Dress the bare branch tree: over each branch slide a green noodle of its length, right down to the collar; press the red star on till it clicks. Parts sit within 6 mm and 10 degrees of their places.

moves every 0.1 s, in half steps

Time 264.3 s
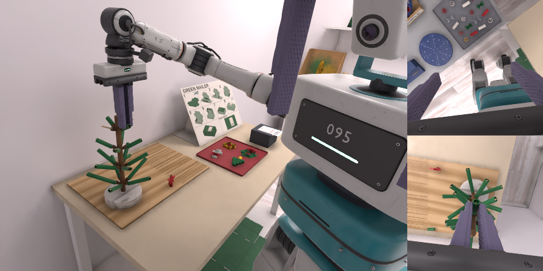C526 R449574407500600500440500420011e499532457 L529523297500600500459500591128e594478267

R498502503
hold
hold
hold
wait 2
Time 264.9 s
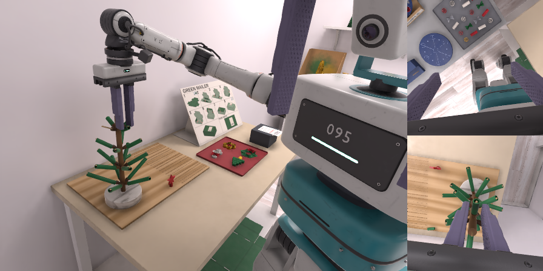C526 R449574408500600500440500420022e499532457 L529522297500600500459500591128e594478267

R500490500500500500496
R499474502500502500500
R498444516502508501500e505468496
R497428538506518502500e514446498
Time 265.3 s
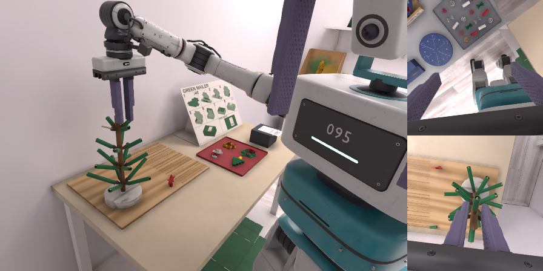C526 R448568409500600501438500422022e499529456 L529523297500600500459500591128e594478267

R490464572510538503500e524460515
R480520602515554503500e523498529
R472562606515558503500e518526533
R469584596515556503500e513534527
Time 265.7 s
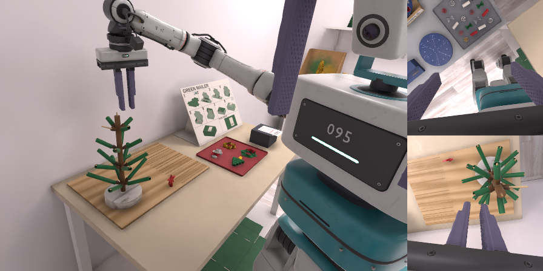C526 R445569428500600509414505449018e504526461 L529522298500600500459500591128e594478267

R468592585514552505500e512528521
R468594581513548507500e508526516
R468596578513546507500e503528510
R468596578514546508500
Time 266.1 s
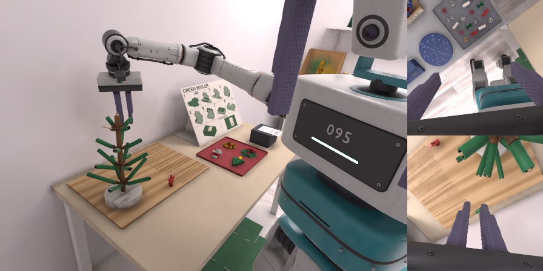C526 R438589447502598519401505485018e505533464 L529522297500600500459500591128e594478267

R466596577515546511500
R468598578513544512500
R470598579515542513500
R472598576515540513500
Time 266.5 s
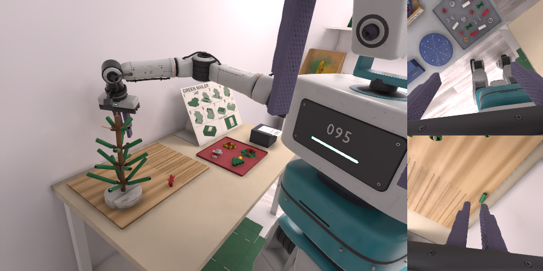C526 R432608462503596527401499516018e502539463 L529523297500600500459500591128e594478267

R477598570512534514500
R482596559512526514500
R489576536507516510500
R492550514504508505500
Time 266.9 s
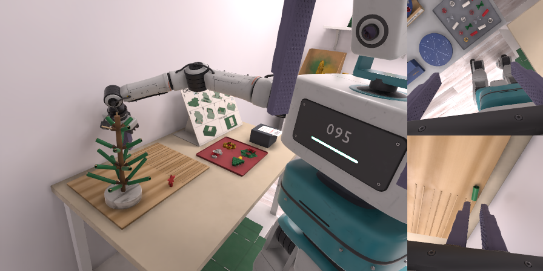C526 R428631477503593536409487539018e498546458 L529522298500600500459500591128e594478267

R496524502
hold
R500500500
hold
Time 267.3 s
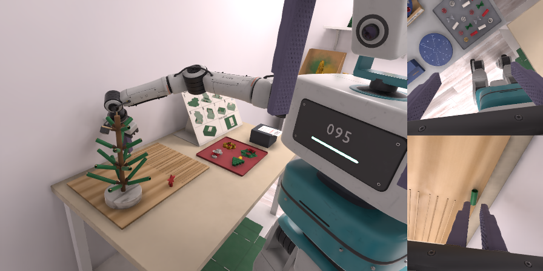C526 R428634478502593537409486540018e498548457 L529522297500600500459500591128e594478267

R500502500
R500512500
R500522500499500502500
R498528499
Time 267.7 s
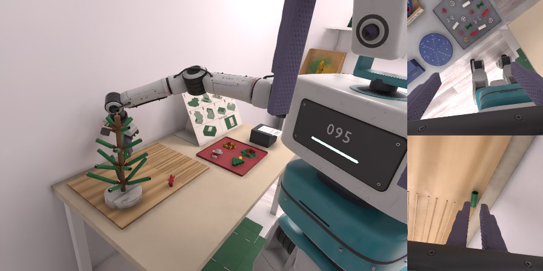C526 R428636478502593536409486540018e498549457 L529523297500600500459500591128e594478267

R501530498
R500522497
R498512499
hold
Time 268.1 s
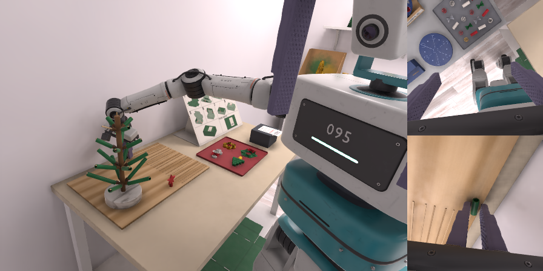C526 R428641478501593536409486540018e497551456 L529523297500600500459500591128e594478267

hold
R502500501500500500482
hold
R500500500
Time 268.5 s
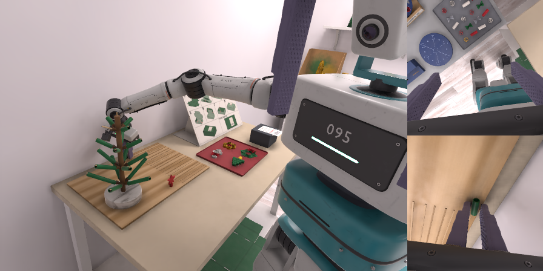C526 R428641478501593536409486540018e497551456 L529523297500600500459500591128e594478267

hold
hold
hold
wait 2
R500490500
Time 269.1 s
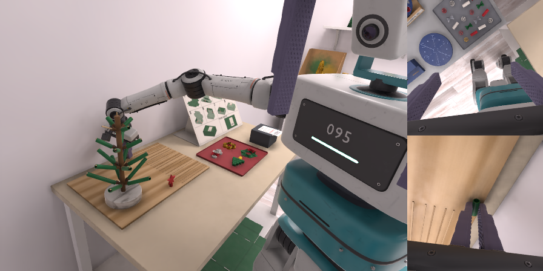C526 R428641478501593536409486540012e497551456 L529523297500600500459500591128e594478267

R501478496498500499500
R498454479494500498500
R497432456488502496500
R495420429480504493500
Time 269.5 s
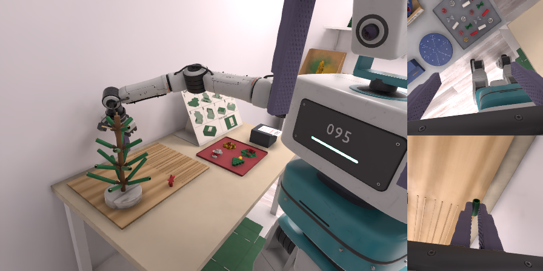C526 R427629471503595530410490542012e498547457 L529522297500600500459500591128e594478267

R492418413475504490500
R489416406474506491500
R487414406475506494500
R485412408478506496500
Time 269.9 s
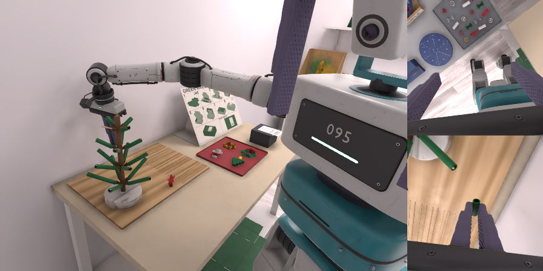C526 R424610451509599511411503546011e494541451 L529523297500600500459500591128e593478267

R485412408480508498500
R487412409480508498500
R490410409480506500500
R495412408482506501500
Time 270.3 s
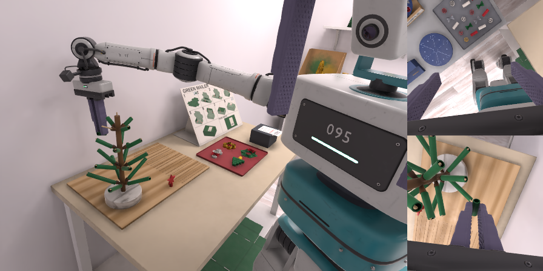C526 R422593433509600497413510549011e490534442 L529523297500600500459500591128e594478267

R501414407483506500500
R506420403483504500500
R512424398480502500500
R527436401478502499500e504474501
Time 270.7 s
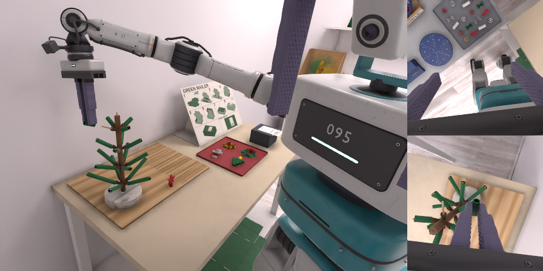C526 R423573408508598481415517550011e489527436 L529523297500600500459500591128e594478267

R539450412480500498500
R540476448485500497500
R533500485491500499500
R518510503
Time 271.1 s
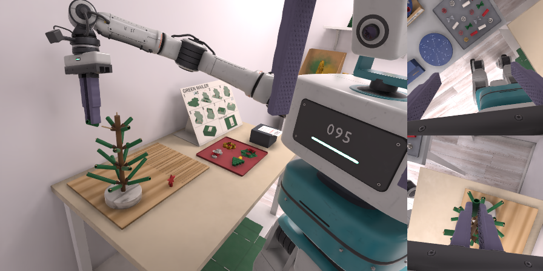C526 R431569399509596473415521548011e492526442 L529523297500600500459500591128e594478267

hold
hold
R501500498
hold
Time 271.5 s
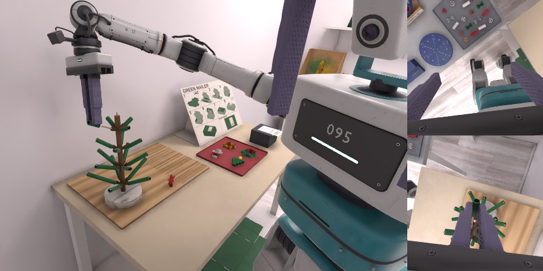C526 R431569399509596473415522548011e492526444 L529523297500600500459500591128e594478267

R500500503498500499500
R504504508
R511510513
R512510514
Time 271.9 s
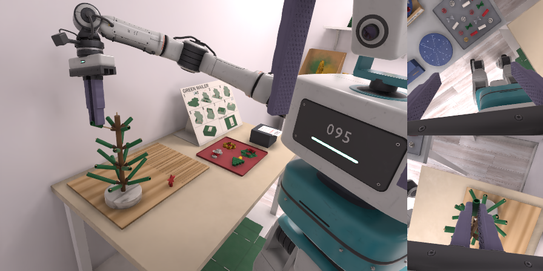C526 R433570401510596472415523548011e493527446 L529523297500600500459500591128e594478267

R509508514
R511510515
R514514518
R514514518
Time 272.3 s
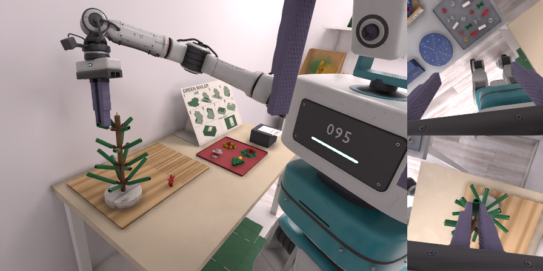C526 R435573405509596472415523548011e495529451 L529523297500600500459500591128e594478267

R511512515500498500511
R506506509
hold
hold
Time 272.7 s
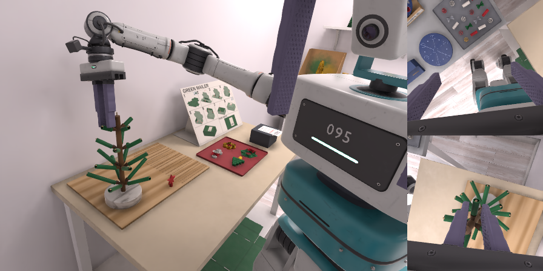C526 R437574406510596472415522547022e497530453 L529523297500600500459500591128e594478267

hold
hold
R500492503
R501480506500498500500
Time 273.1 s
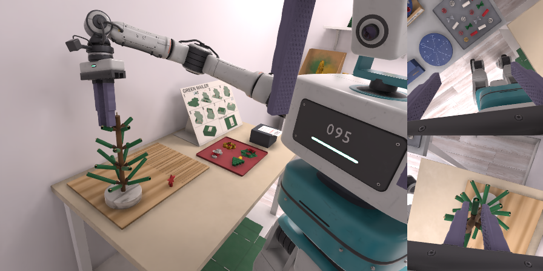C526 R437573406510596472415523547022e497530453 L529523297500600500459500591128e594478267

R506464502501478506500
R515454496501452513500
R528456496499430519500
R540468497501416523500
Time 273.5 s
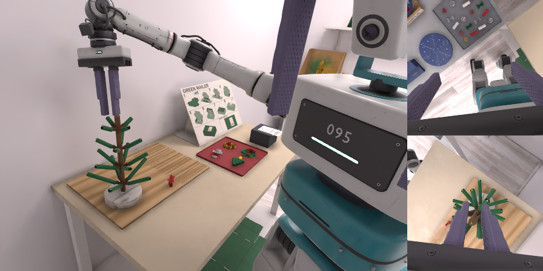C526 R441564406510597476401512509022e497527452 L529523297500600500459500591128e594478267

R549486501502410524500
R554498504504408522500
R557512510505408521500e526510539
R561524515506408519500
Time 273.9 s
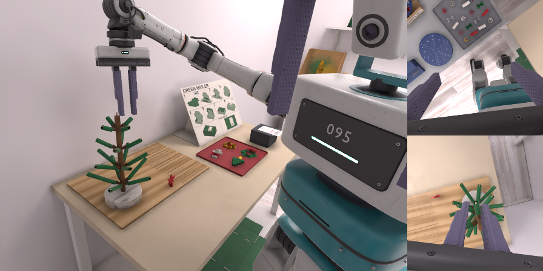C526 R453565407506599486418496443022e501528459 L529522297500600500459500591128e593478267

R562538523508410516500
R562548527509410514500
R562558530512412511500
R561570535514414508500
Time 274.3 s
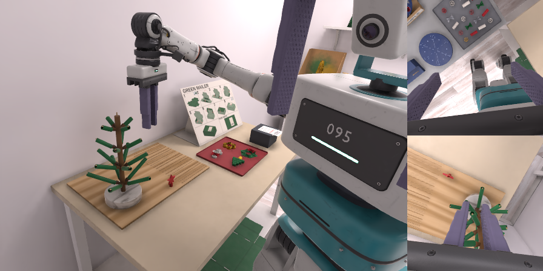C526 R467576413501600497473497404022e509535469 L529523297500600500459500591128e594478267

R556578538513416502500
R551584542514418498500
R543592543515420493500
R537596544514424488500
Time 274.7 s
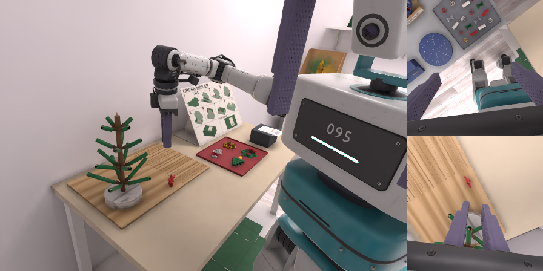C526 R478596422501600509534508406022e518542477 L529522297500600500459500591128e594478267

R528600543513428482500
R515604541511432478500
R504604535508442476500
R496596526505454476500
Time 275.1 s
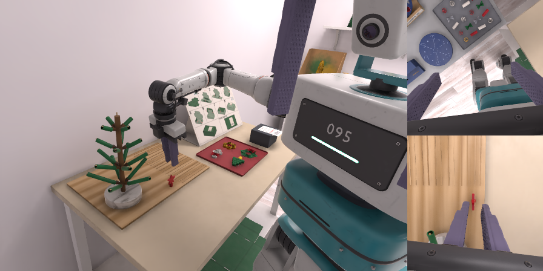C526 R481618431512597519574504433022e519545477 L529522297500600500459500591128e594478267

R495570514502472484500
R496544505500488493500
R499520502
hold
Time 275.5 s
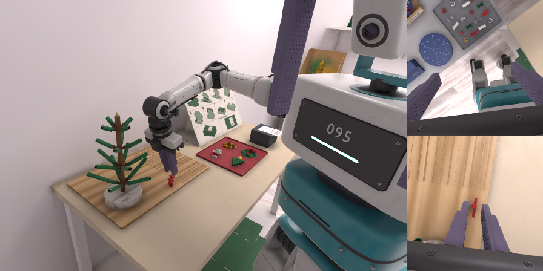C526 R480627432516597521580499440022e516546475 L529522297500600500459500591128e594478267

hold
R498500499
hold
R500506500
R500518500
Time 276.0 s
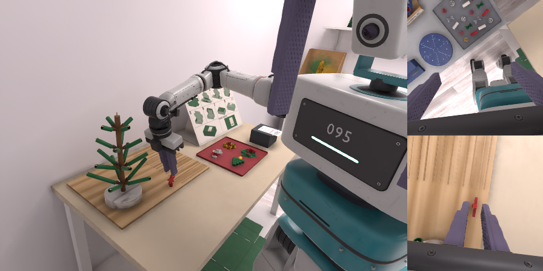C526 R480627432516597520580500440022e516546475 L529523297500600500459500591128e594478267

R500530500
R500538500
R500532500
R500520500
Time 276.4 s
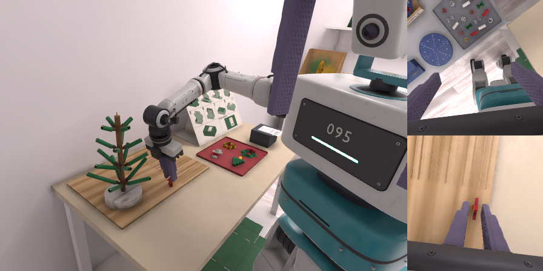C526 R480634432516597520580500440022e514547474 L529523297500600500459500591128e594478267

R500510500
hold
hold
R500500500500500500478
hold
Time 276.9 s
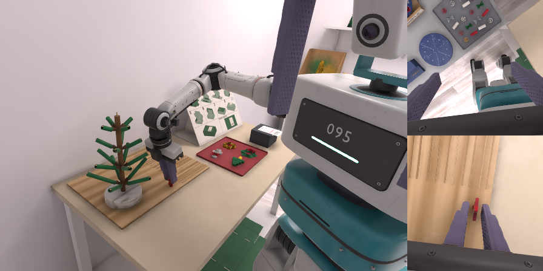C526 R480636432516597520580500440022e514548474 L529523297500600500459500591128e594478267

hold
hold
hold
hold
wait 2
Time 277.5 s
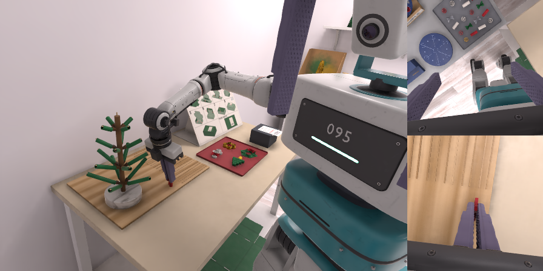C526 R480636432516597520580500440006e514548474 L529523297500600500459500591128e594478267

R500490500
R501476498
R498448496500494500500
R491418491499484502500
